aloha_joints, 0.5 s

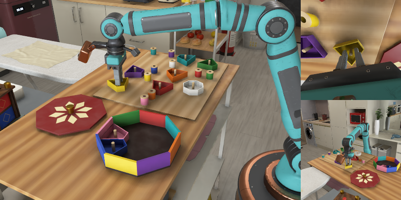R joints -14 18 79 0 83 2, 816 186 40, 0 -1 -100, -21 98 -1, 23. Base. Camera 288 1107 579, 34 -79 -52, -93 -38 -2
[-0.244, 0.310, 1.387, -0.007, 1.444, 0.038, 0.21, 0.000, 0.000, 0.000]

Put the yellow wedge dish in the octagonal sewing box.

[-0.244, 0.307, 1.395, -0.006, 1.431, 0.038, 0.03, 0.000, 0.000, 0.000]
